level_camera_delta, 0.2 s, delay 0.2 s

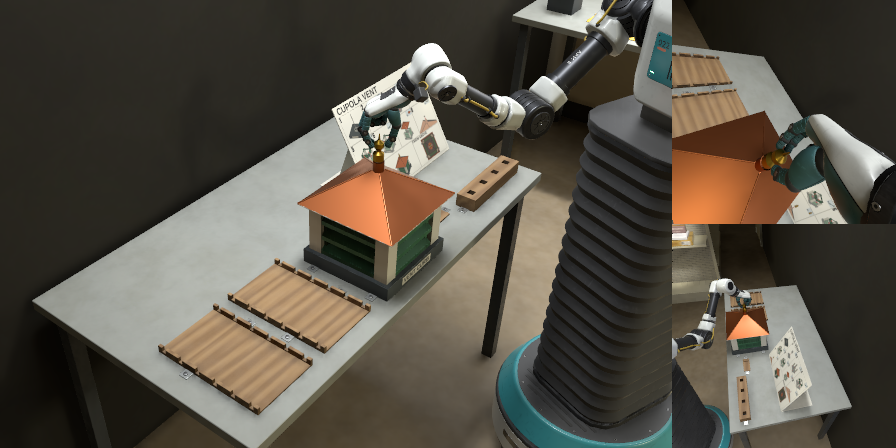R 110 890 1571, 0 100 0, -99 0 11, 24, tips 15 28 124, 24 66 125, 6 67 125, -9 39 62, -22 39 57. Base. Camera 1222, 0 58 81, 100 -1 0

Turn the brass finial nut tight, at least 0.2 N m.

R499500500500399500499t500501500i500499500m500500500r499500501l500500500 B500500500
